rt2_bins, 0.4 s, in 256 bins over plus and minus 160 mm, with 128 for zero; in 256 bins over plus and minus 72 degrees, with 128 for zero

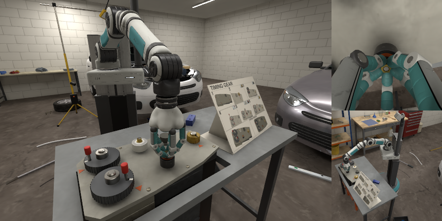R 721 264 103, 0 0 -100, 71 71 0, 11, tips 0 -14 146, 12 -4 145, 7 10 144, -7 11 146, -14 -3 145. Base. Camera 1139 197 385, -93 14 -33, 16 99 -2

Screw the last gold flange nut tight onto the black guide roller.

0 128 128 127 128 128 47 255 128 128 128 128 128 128 128 128 128 128 128 128 128 128 128 128 128 128
